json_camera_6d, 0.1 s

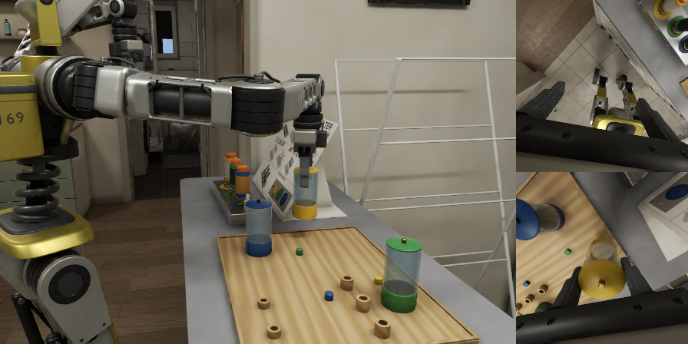R 112 15 966, 0 97 25, 21 -25 95, 57. L -379 -259 1209, 0 97 25, 71 18 -68, 110. Base. Camera 414, 0 -97 -25
{"right": {"position": [0.112, 0.015, 0.966], "rotation": [-0.977, -0.051, 0.206, 0.212, -0.248, 0.945], "gripper": 0.057}, "left": {"position": [-0.379, -0.259, 1.209], "rotation": [0.701, -0.180, 0.690, 0.713, 0.176, -0.679], "gripper": 0.110}, "base": [0.000, 0.000, 0.000]}

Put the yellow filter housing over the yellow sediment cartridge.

{"right": {"position": [0.092, -0.018, 0.994], "rotation": [-0.998, -0.010, 0.056, 0.057, -0.245, 0.968], "gripper": 0.049}, "left": {"position": [-0.379, -0.259, 1.210], "rotation": [0.701, -0.180, 0.690, 0.713, 0.175, -0.679], "gripper": 0.110}, "base": [0.000, 0.000, 0.000]}
